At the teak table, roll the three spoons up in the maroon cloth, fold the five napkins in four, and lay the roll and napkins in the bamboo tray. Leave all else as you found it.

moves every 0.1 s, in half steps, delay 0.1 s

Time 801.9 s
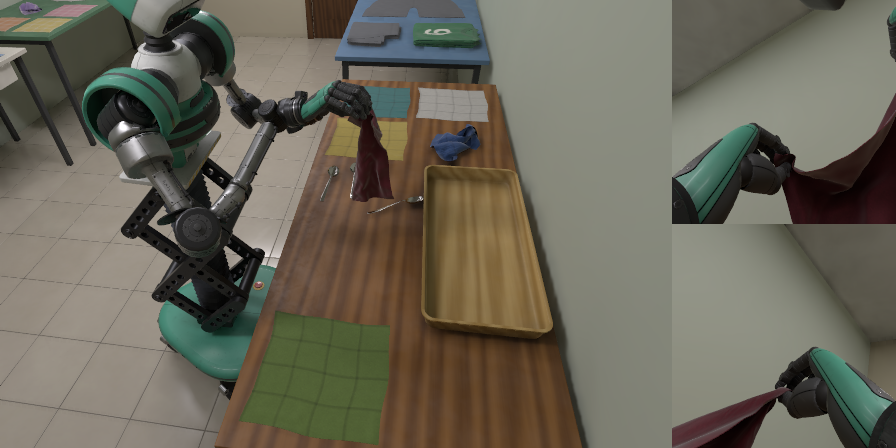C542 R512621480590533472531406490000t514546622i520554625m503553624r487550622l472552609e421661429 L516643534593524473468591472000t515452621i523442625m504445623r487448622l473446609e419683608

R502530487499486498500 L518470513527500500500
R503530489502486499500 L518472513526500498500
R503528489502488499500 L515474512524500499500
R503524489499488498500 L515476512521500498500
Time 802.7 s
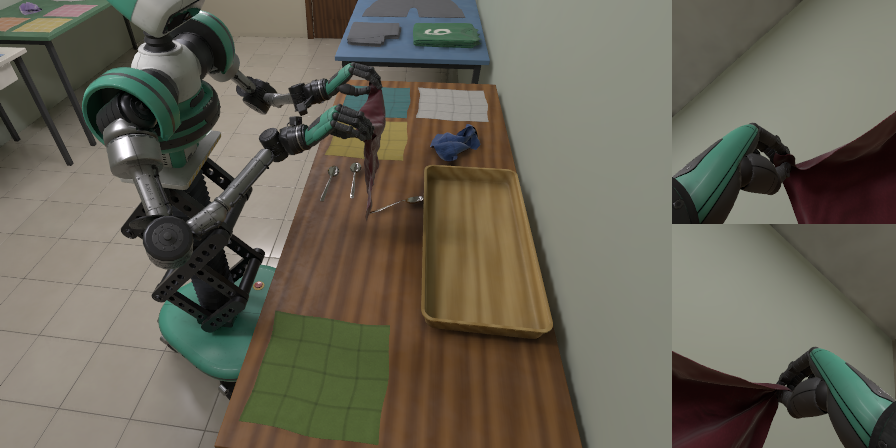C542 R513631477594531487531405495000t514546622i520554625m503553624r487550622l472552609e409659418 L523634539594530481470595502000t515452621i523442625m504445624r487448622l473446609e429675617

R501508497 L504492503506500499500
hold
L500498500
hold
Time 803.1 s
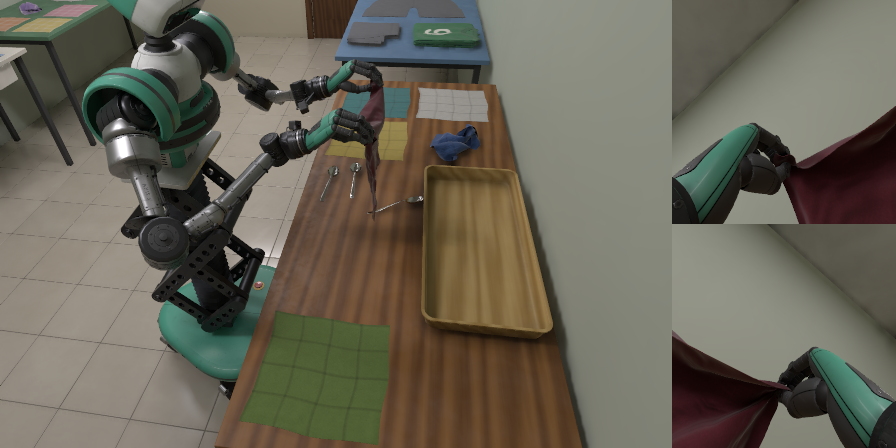C542 R514633476594531489531405496000t514546622i520554625m503553624r487550622l472552609e407658417 L523633539594530483470595506000t515452621i523442625m504445624r487448622l473446609e430673618

hold
hold
hold
hold
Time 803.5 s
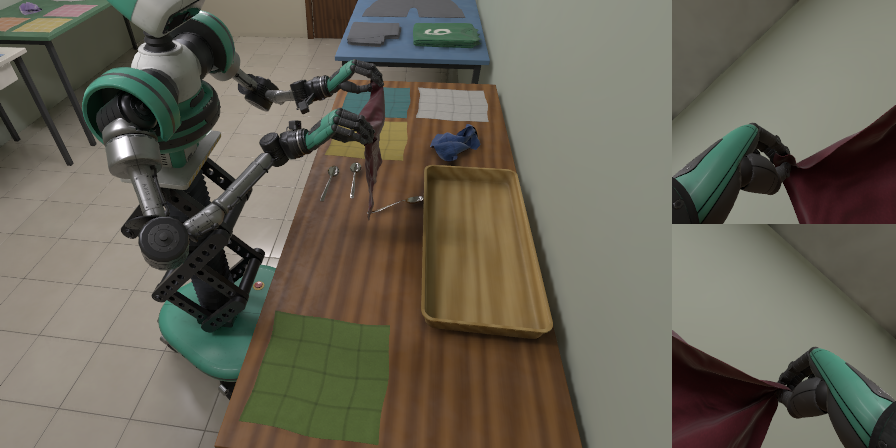C542 R514633476594531489531405496000t514546622i520554625m503553624r487550622l472552609e407658417 L524633539594530483470595505000t515452621i523442625m504445624r487448622l473446609e430673618

hold
hold
hold
hold
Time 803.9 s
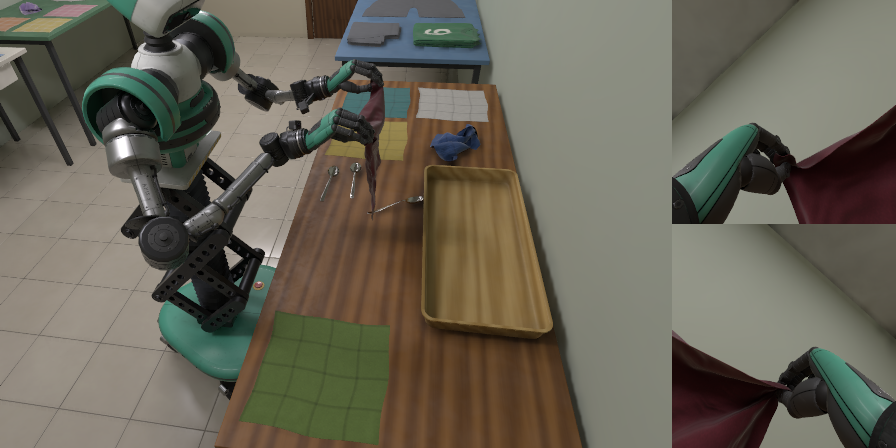C542 R514633476594531489531405496000t514546622i520554625m503553624r487550622l472552609e407658417 L524633539594530483470595505000t515452621i523442625m504445624r487448622l473446609e430673618

hold
hold
hold
hold
hold
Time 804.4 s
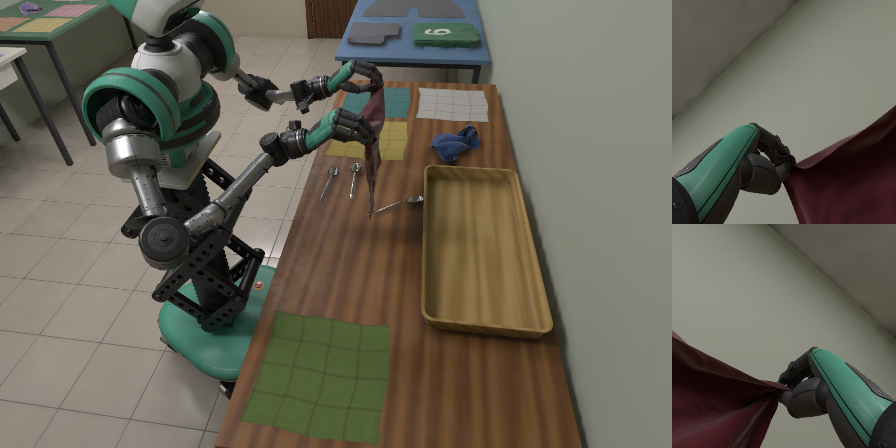C542 R514633476594531489531405496000t514546622i520554625m503553624r487550622l472552609e407658417 L524633539594530483470595505000t515452621i523442625m504445624r487448622l473446609e430673618

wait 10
B502495500
B506484500
B510469499
B514456499
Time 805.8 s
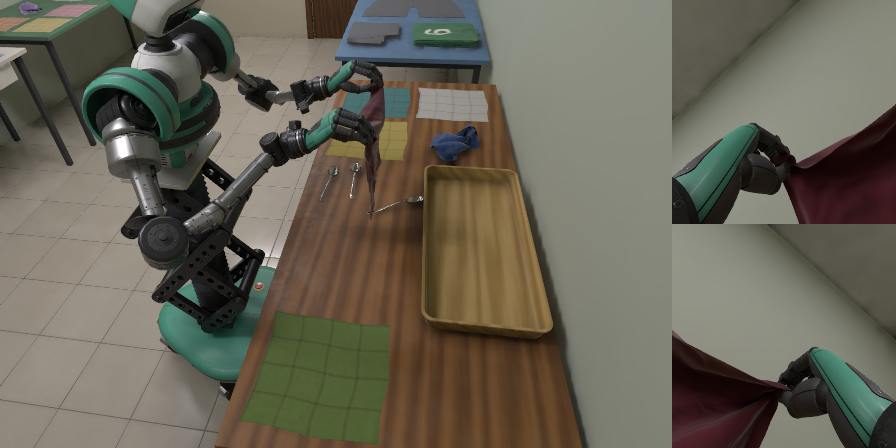C542 R514632475594531489531405497000t514546622i520554625m503553624r487550622l472552609e408658415 L524633538594530483470595505000t515452621i523442625m504445624r487448622l473446609e431673616

B518446499
B520442499
B520442499
B518446499
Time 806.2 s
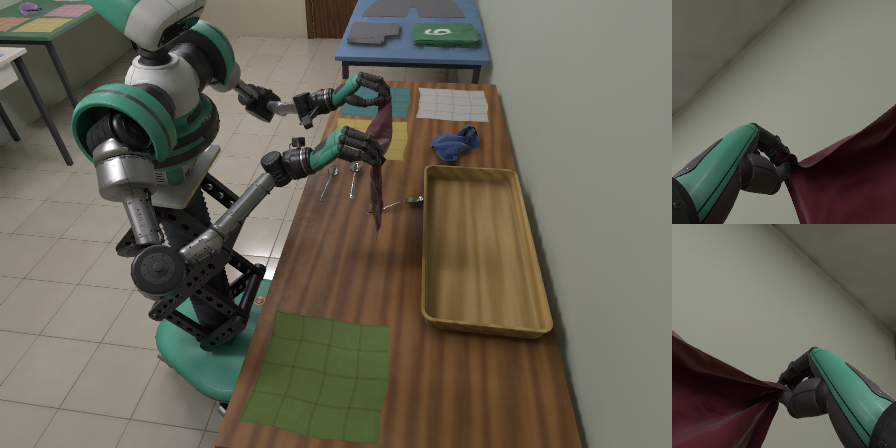C542 R518633452594531489531405496000t514546622i520554625m503553624r487550622l472552609e411658394 L528633515594530482470595506000t515452621i523442625m504445624r487448622l473446609e435673595

B515455499
B510467499
B506482499
hold
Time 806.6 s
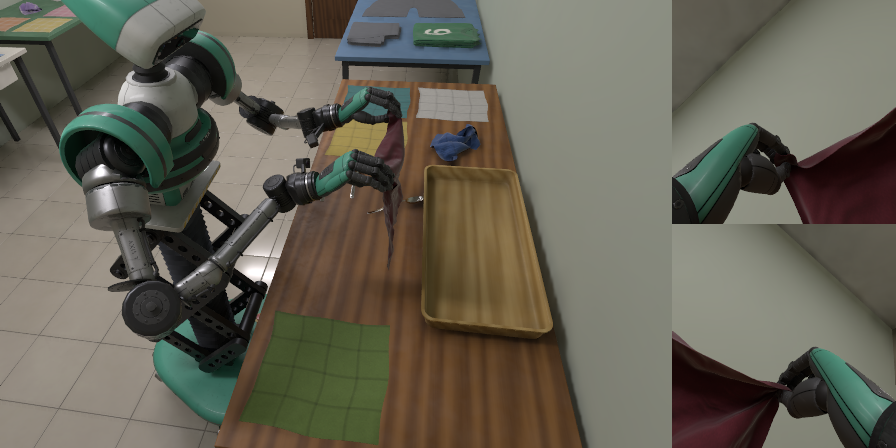C542 R521633432594531489531405495000t514546622i520554625m503553624r487550622l472552609e414658375 L531633495594531482470595506000t515452621i523442625m504445624r487448622l473446609e438673576

hold
hold
hold
hold
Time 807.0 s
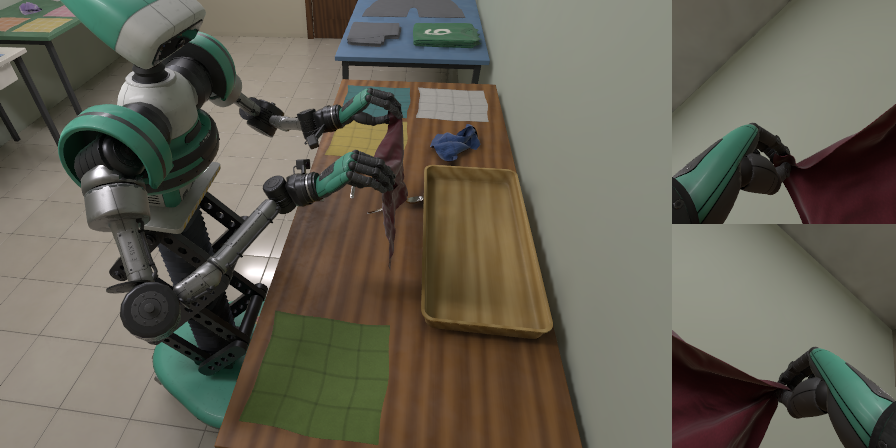C542 R521633432594531489531405496000t514546622i520554625m503553624r487550622l472552609e414658373 L531633495594530482470595505000t515452621i523442625m504445624r487448622l473446609e439673574

hold
hold
hold
hold
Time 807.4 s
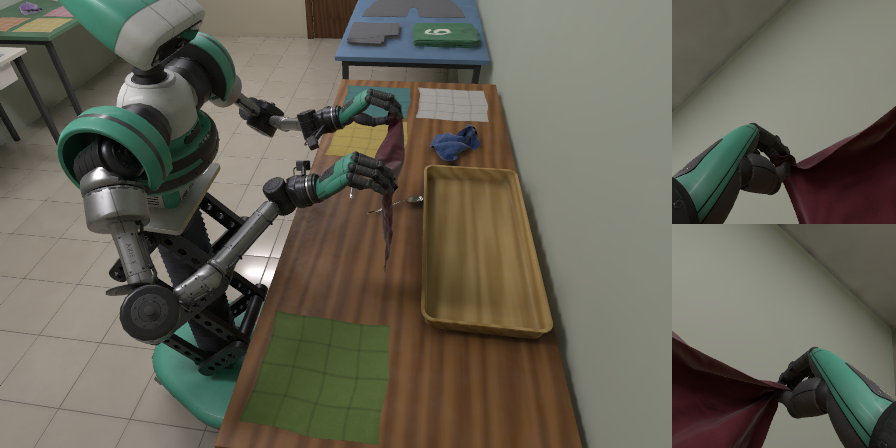C542 R521633431594531489531405496000t514546622i520554625m503553624r487550622l472552609e414658373 L531633494594530482470595506000t515452621i523442625m504445624r487448622l473446609e439673574

hold
hold
hold
hold
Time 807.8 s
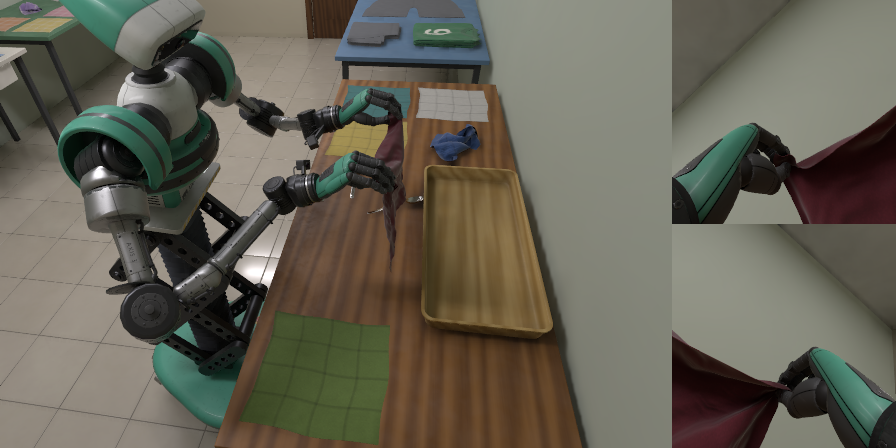C542 R521633431594531489531405496000t514546622i520554625m503553624r487550622l472552609e414658373 L531633494594530482470595506000t515452621i523442625m504445624r487448622l473446609e439673574

hold
hold
hold
hold
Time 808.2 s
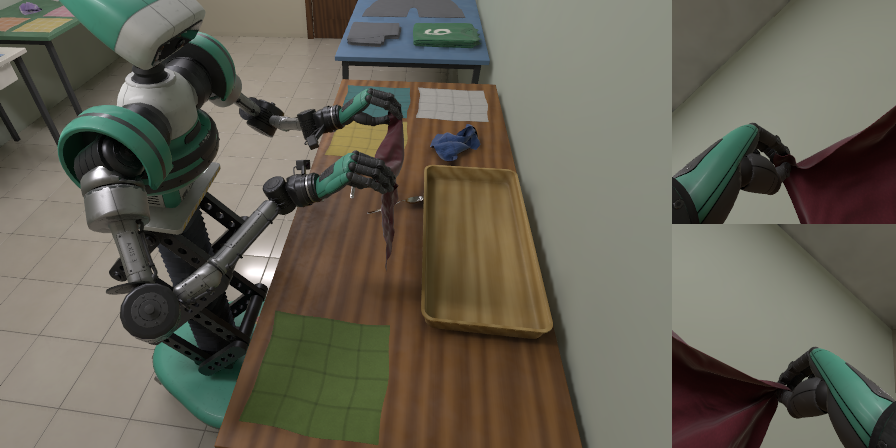C542 R521633431594531489531405496000t514546622i520554625m503553624r487550622l472552609e414658373 L531633495594530482470595506000t515452621i523442625m504445624r487448622l473446609e439673574

hold
hold
hold
hold
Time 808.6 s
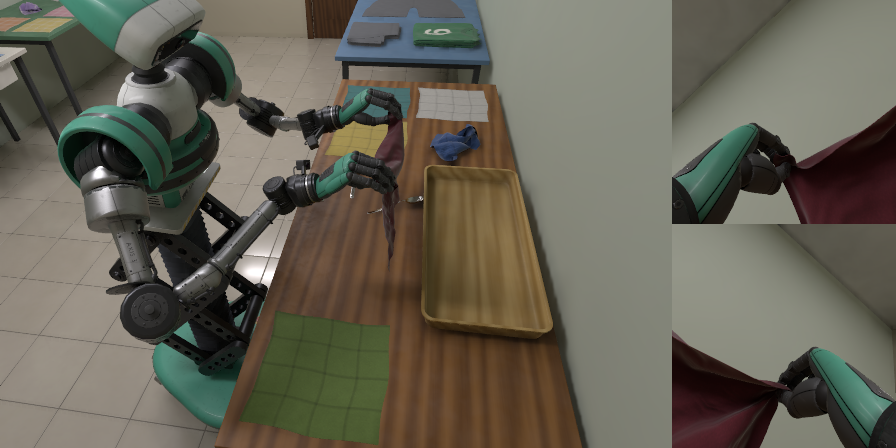C542 R521633431594531489531405496000t514546622i520554625m503553624r487550622l472552609e414658373 L531633494594530482470595506000t515452621i523442625m504445624r487448622l473446609e439673574

hold
hold
hold
hold
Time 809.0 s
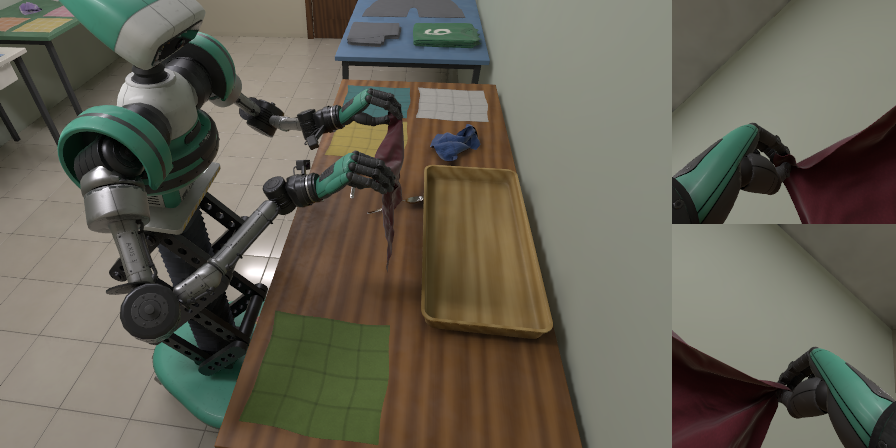C542 R521633431594531489531405496000t514546622i520554625m503553624r487550622l472552609e414658373 L531633494594530482470595506000t515452621i523442625m504445624r487448622l473446609e439673574

hold
hold
hold
hold
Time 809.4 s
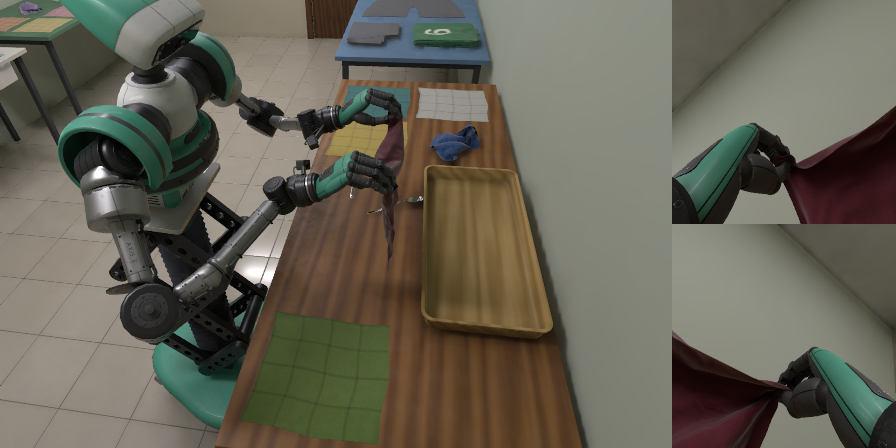C542 R521633431594531489531405496000t514546622i520554625m503553624r487550622l472552609e414658373 L531633494594530482470595506000t515452621i523442625m504445624r487448622l473446609e439673574

hold
hold
hold
hold
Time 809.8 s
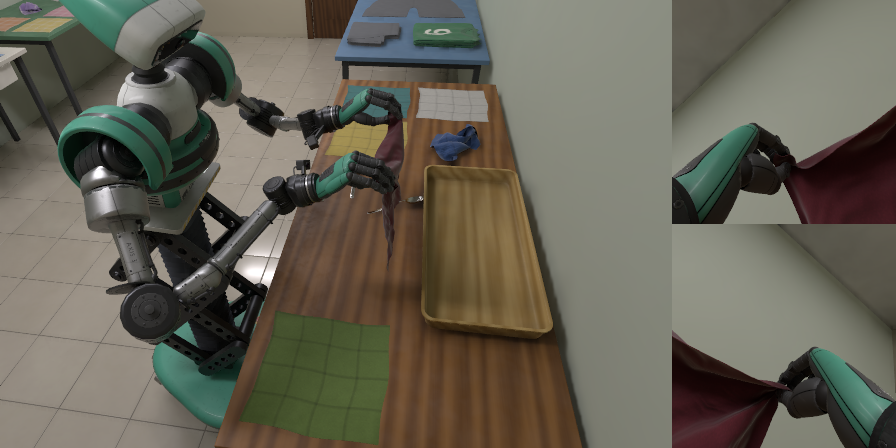C542 R521633431594531489531405496000t514546622i520554625m503553624r487550622l472552609e414658373 L531633494594530482470595506000t515452621i523442625m504445624r487448622l473446609e439673574

hold
hold
hold
hold
